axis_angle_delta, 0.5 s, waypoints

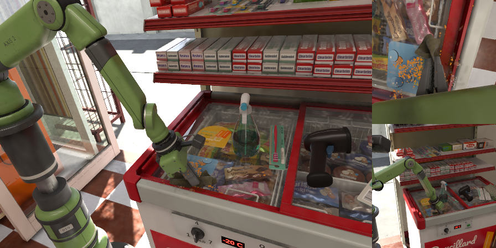R 535 9 3, 39 10 -92, 26 -97 0, 5. Camera 707 -466 488, -30 80 -51, 95 28 -13

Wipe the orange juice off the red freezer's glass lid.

position: 8.4 -0.2 0.1; rotation: 0.22 -0.61 0.77 11.0; gripper: 0.7
